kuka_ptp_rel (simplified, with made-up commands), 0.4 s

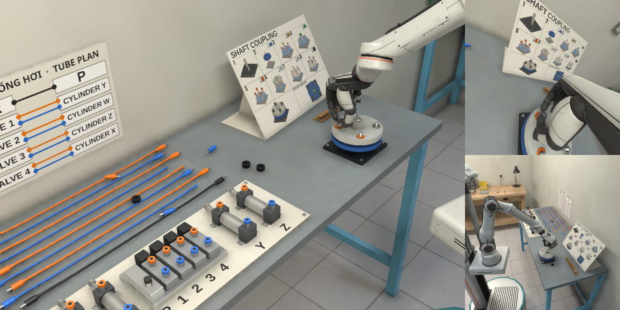R joints -20 9 123 -60 29 70, 596 131 93, 0 0 -100, 97 -24 0, 5, tips 24 44 155, 26 80 157, 9 62 97, -14 58 86, -31 57 78. Torso joints 516. Base. Camera -411 1036 880, 73 -39 -56, -50 -87 -4

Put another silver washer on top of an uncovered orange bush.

PTP_REL {A1 0.26, A2 1.05, A3 -0.31, A4 -1.00, A5 -0.69, A6 1.30}
GRIP(0.0)
